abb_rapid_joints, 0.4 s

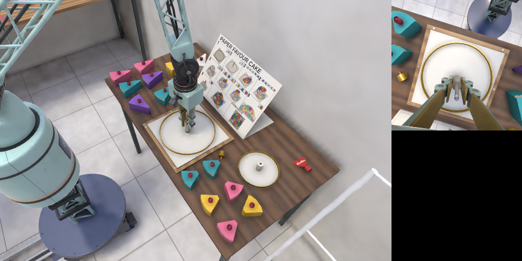R joints 17 47 124 -1 10 154, 629 -189 68, 0 0 -100, -16 99 0, 24. Torso joints 201. Base. Camera 265 -797 971, 33 49 -80, 83 -56 0
MoveAbsJ [17.4,46.7,123.5,-0.5,9.8,154.0], vmax, fine, tool0;
g_MoveTo 23.9;
Set_torso [201.4];
Set_base [0.0,0.0,0.0];

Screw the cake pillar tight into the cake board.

MoveAbsJ [17.4,46.7,123.6,-1.2,9.5,167.5], vmax, fine, tool0;
g_MoveTo 0.0;
Set_base [-0.2,0.0,0.0];
